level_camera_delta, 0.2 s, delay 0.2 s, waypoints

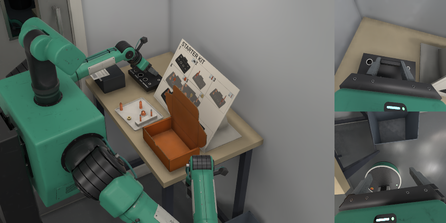R 110 1432 1152, 0 100 0, 56 0 -83, 110. L -78 1381 1917, 54 76 36, 56 0 -83, 55. Base. Camera 1436, 0 65 76, 100 0 0

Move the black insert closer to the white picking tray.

R500500500500500500500 L480514480499499501486 B500500500
